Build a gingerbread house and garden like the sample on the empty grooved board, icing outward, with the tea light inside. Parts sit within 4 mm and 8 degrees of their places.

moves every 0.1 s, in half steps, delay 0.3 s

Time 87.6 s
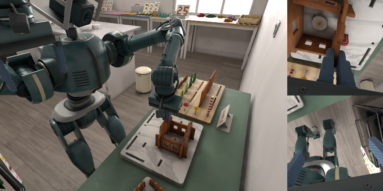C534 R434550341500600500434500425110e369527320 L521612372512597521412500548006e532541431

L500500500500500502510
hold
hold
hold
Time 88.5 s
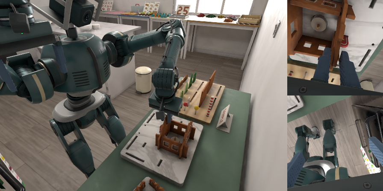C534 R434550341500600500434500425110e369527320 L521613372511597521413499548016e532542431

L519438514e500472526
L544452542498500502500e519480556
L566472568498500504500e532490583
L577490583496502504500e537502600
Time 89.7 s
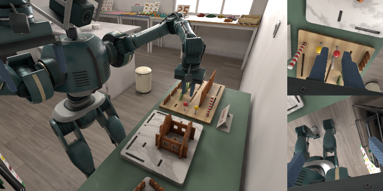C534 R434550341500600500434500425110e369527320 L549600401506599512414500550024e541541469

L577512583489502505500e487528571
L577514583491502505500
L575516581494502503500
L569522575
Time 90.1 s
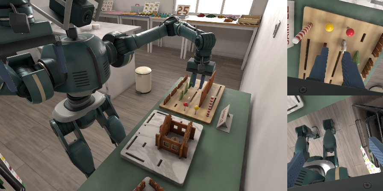C534 R434550341500600500434500425110e369527320 L564602419502600504415499552024e540548487

L556528563498500502500
L534536541
L516538518
L504526504
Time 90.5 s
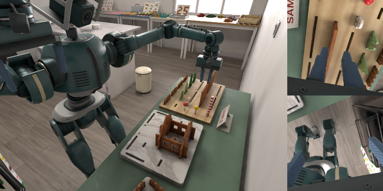C534 R434550341500600500434500425110e369527320 L580606435499600498415500553024e538554498

hold
hold
hold
L500524498e500496498
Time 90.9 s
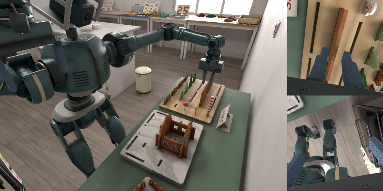C534 R434550341500600500434500425110e369527320 L584613441498600498415500553024e538558499

L500548498502502498500e502502496
L498544498
L498524500
L500508500
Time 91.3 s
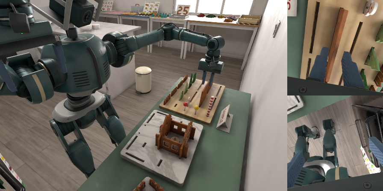C534 R434550341500600500434500425110e369527320 L584615441499600498415500553024e538557499

hold
hold
hold
L500498500500500500476
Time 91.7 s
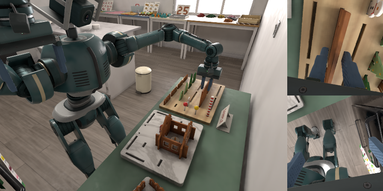C534 R434550341500600500434500425110e369527320 L584621441499600499415500553024e538559499

hold
hold
hold
hold
hold
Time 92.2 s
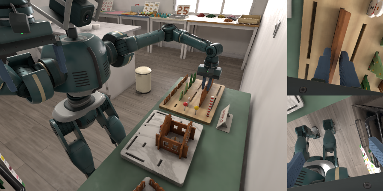C534 R434550341500600500434500425110e369527320 L584621441499600499415500553011e538559499

L502492500
L502474500
L500450498
L497430492498498500500
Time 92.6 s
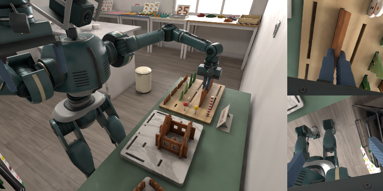C534 R434550341500600500434500425110e369527320 L584621441499600499415500553007e538558499

L484416474496492502500
L468412451494482503500
L452416429489468509500e503462472
L440428412483454514500
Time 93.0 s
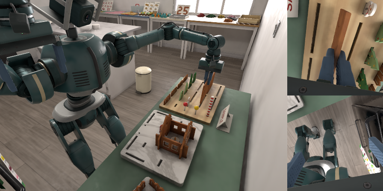C534 R434550341500600500434500425110e369527320 L584610440499600498415500553006e538557499

L433444401480444520500
L427456395480440524500
L426464393479438528500e505478466
L424468391481438530500e503478466
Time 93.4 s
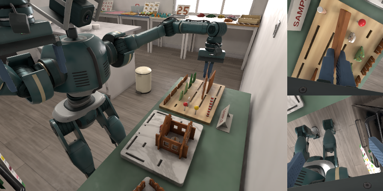C534 R434550341500600500434500425110e369527320 L574593424493599488404497529006e538550494

L422472390483440535500e503480464
L420474390485440537500e506486460
L422478388486442541500e504486458
L420484388488444543500e504488454
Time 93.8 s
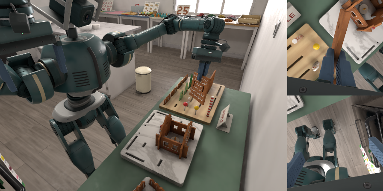C534 R434550341500600500434500425110e369527320 L558585402483594470403478487006e539546487

L420498388490446545500e504494452
L420514390490448547500e507502450
L429542403492454545500e508512453
L441572422494464540500e512526457
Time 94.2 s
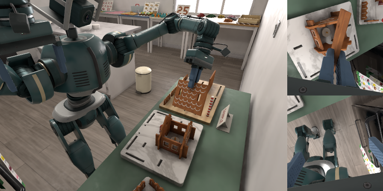C534 R434550341500600500434500425110e369527320 L542581379472584454426450454006e540542478

L459590446495474530500e513536465
L479590470496486518500
L493576491497494506500
L503558508
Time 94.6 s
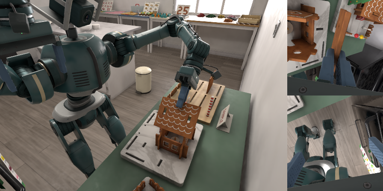C534 R434550341500600500434500425110e369527320 L528591360464572441460431440006e542544468

L507536513
L505516509500500500500
hold
hold
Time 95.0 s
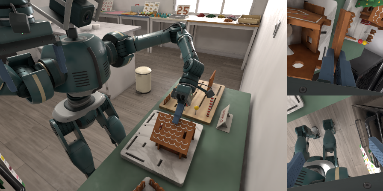C534 R434550341500600500434500425110e369527320 L527606359464570439466429439006e544551465

hold
L502502502
L504504504502500500500
L503506506
L503508506
L503510508
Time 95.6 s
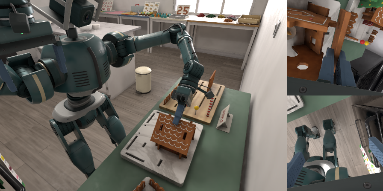C534 R434550341500600500434500425110e369527320 L528607360464570439466429439006e545553466

L503508508
L503508508
L503508506
hold
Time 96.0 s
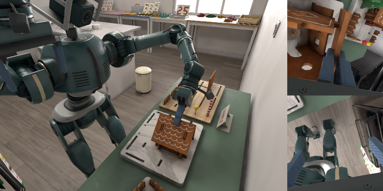C534 R434550341500600500434500425110e369527320 L528608361464571439466429438006e545553467

hold
hold
L502502502500500498510
hold
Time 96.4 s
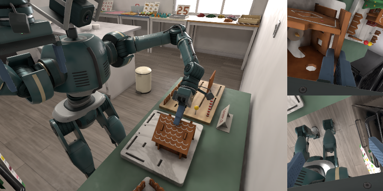C534 R434550341500600500434500425110e369527320 L529610362463570439467429438006e545555468

L500500500
hold
hold
hold
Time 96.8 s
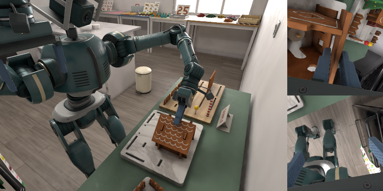C534 R434550341500600500434500425110e369527320 L529610362464570439466429438016e545555468

L502498502500500500508
L507488511
L514474521
L523460536e495486538
L533454551502498502500e491484549
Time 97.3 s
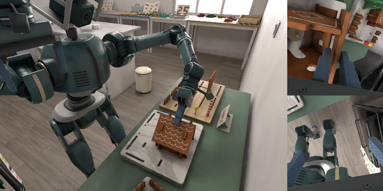C534 R434550341500600500434500425110e369527320 L529610362464571439466429438019e545554468

L552464573514492501500
L564480590526484500500
L568492593540472500500
L564500588552462499500
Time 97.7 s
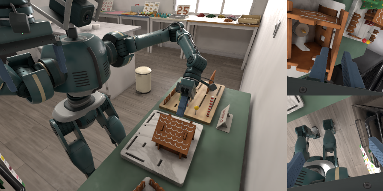C534 R434550341500600500434500425110e369527320 L533603369464570439467429438024e544552476

L561504582557458495500
L559506580555454491500e494480499
L559508580553452487500e496488500
L559508580550450484500e498492496
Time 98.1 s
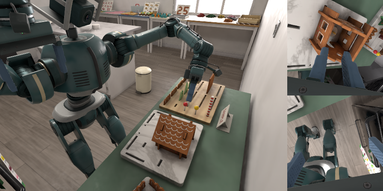C534 R434550341500600500434500425110e369527320 L546600388473584453480448417024e541547485

L559506580548450480500e499492492
L559504578546450476500e501496492
L559504578543450472500e501498492
L559506580541450468500
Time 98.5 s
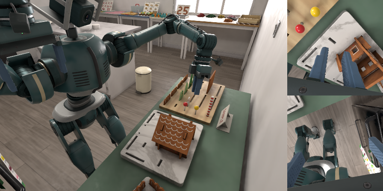C534 R434550341500600500434500425110e369527320 L558602405490598482508482402024e540544485

L561506580540450463500
L559504578536452459500e505506492
L559506578532454455500e504508496
L559510580530456453500
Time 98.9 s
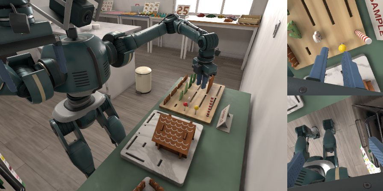C534 R434550341500600500434500425110e369527320 L569603421509599512542508409024e540544484

L561514582528460452500
L561524584524466456500e507528507
L552540573517478467500e511544515
L539550556510488481500e508548523
